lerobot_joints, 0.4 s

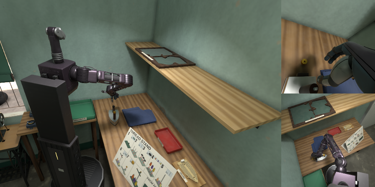R joints 71 59 -120 114 10 -53 103, 432 -231 170, 0 0 -100, 100 -10 0, 39, tips 13 14 104, 20 65 105, 6 65 105, -9 34 55, -18 33 50. Torso joints 876. Base. Camera -794 -709 1048, 84 15 -51, 22 -97 8
{"j1.pos": 70.7, "j2.pos": 58.7, "j3.pos": -119.6, "j4.pos": 113.6, "j5.pos": 10.4, "j6.pos": -53.2, "j7.pos": 102.8, "grip.pos": 48, "thumb_x.pos": 12.9, "thumb_y.pos": 13.7, "thumb_z.pos": 104.3, "index_x.pos": 19.6, "index_y.pos": 64.8, "index_z.pos": 105.4, "middle_x.pos": 5.8, "middle_y.pos": 65.1, "middle_z.pos": 104.9, "ring_x.pos": -8.6, "ring_y.pos": 33.7, "ring_z.pos": 55.5, "little_x.pos": -18.0, "little_y.pos": 32.9, "little_z.pos": 50.1, "t1.pos": 875.5, "forward.pos": 0.0, "left.pos": 0.0, "turn_left.pos": 0.0}

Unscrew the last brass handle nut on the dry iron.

{"j1.pos": 66.2, "j2.pos": 72.5, "j3.pos": -122.0, "j4.pos": 128.3, "j5.pos": 0.0, "j6.pos": -60.4, "j7.pos": 108.8, "grip.pos": 48, "thumb_x.pos": 12.9, "thumb_y.pos": 13.8, "thumb_z.pos": 104.4, "index_x.pos": 19.6, "index_y.pos": 64.7, "index_z.pos": 105.4, "middle_x.pos": 5.7, "middle_y.pos": 65.7, "middle_z.pos": 104.8, "ring_x.pos": -8.7, "ring_y.pos": 34.2, "ring_z.pos": 55.3, "little_x.pos": -17.8, "little_y.pos": 33.0, "little_z.pos": 50.1, "t1.pos": 874.5, "forward.pos": 0.0, "left.pos": 0.1, "turn_left.pos": 0.0}
